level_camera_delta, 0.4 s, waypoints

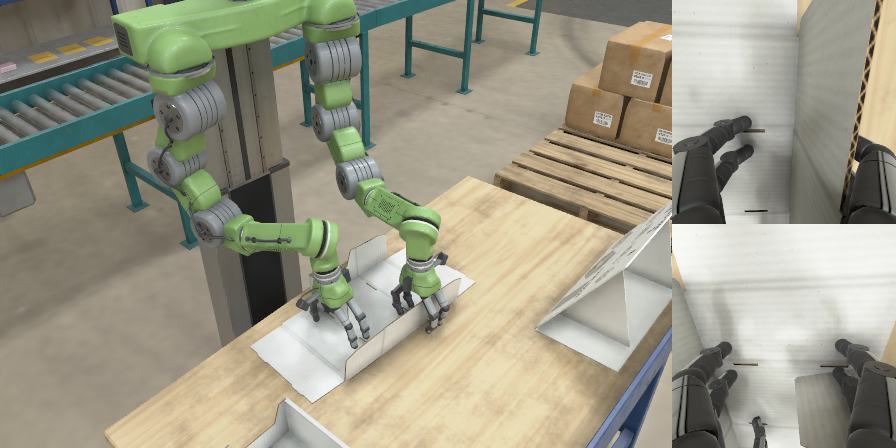R -40 990 1011, 13 99 1, -66 8 75, 115, tips 18 -66 147, 18 65 147, -18 66 147, -18 -65 147. L 146 1002 1044, 2 100 -3, 66 -3 -75, 71, tips 18 43 145, 18 -44 145, -18 -44 145, -18 43 145. Base. Camera 1839, -3 57 82, 100 5 0

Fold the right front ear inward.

R528506556510499503501t500500500i500500500m500499500r500500500 L497514504499500498504t500500500i500495502m500493502r500500500 B500500500
